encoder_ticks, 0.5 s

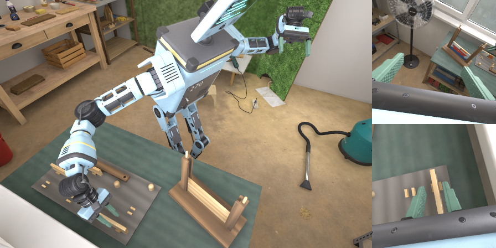R joints -31 62 51 77 -76 64 -62, 298 -712 103, 51 18 -84, 33 -94 0, 32. L joints 88 66 -16 124 -74 77 11, 420 243 526, 54 -69 -48, -77 -64 5, 110. Torso joints 448. Base. Camera 688 -727 930, -49 51 -71, 70 71 3
1698,2758,2629,2924,1183,2776,1343,32,3044,2794,1866,3459,1202,2923,2172,110,448,0,0,2048

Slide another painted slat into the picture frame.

1748,2760,2535,2884,1198,2731,1304,32,3044,2795,1867,3459,1202,2923,2172,110,448,0,0,2048
